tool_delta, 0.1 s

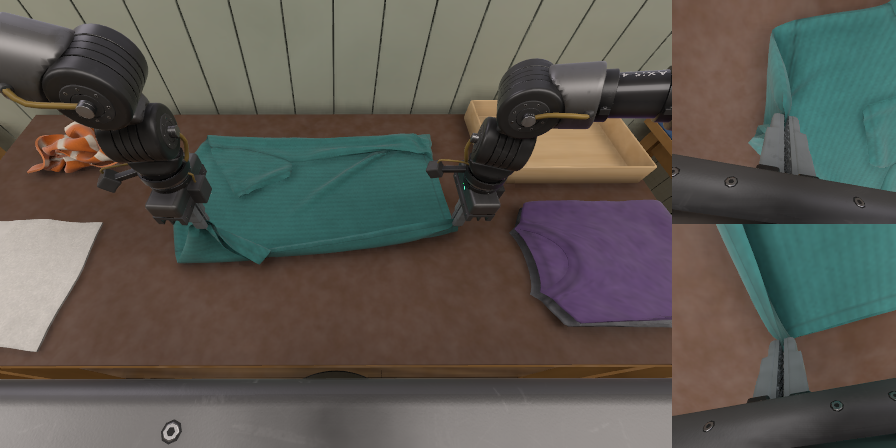R 259 550 367, 0 100 0, -1 0 100, 3. L -250 482 318, 0 100 2, 6 -2 100, 3. Base. Head 0 57. Camera 615, 0 84 54, 100 0 0

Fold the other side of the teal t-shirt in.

R501512495500500500501 L502530487499500497499 B500500500
